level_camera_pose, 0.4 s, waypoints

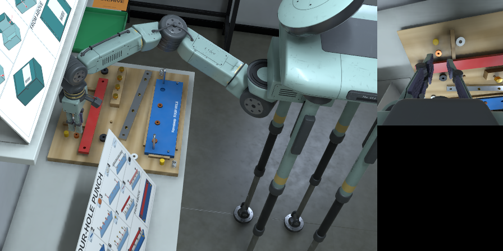R -226 1399 1128, 1 100 0, 24 0 97, 31. Base. Camera 2311, 8 77 63, 100 -10 0
R443850532501600500524500597031 B500500500

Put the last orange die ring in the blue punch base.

R442861532500600500525500597031
